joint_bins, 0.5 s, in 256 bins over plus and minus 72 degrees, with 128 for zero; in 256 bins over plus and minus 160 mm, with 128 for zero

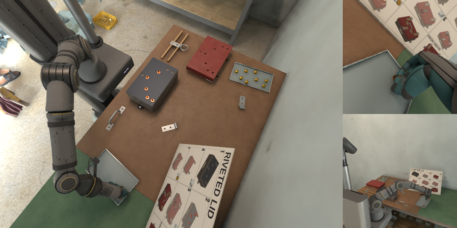R joints 38 56 -20 62 68 54 -88, 532 -364 6, 12 5 -99, 99 8 12, 0, tips 15 30 90, 16 45 91, 5 37 60. Torso joints 502. Base. Camera 675 -208 702, -19 29 -94, 85 52 -1

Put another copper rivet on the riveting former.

125 119 128 135 125 133 126 0 128 128 128 128 128 128 128 128 125 128 128 128 128
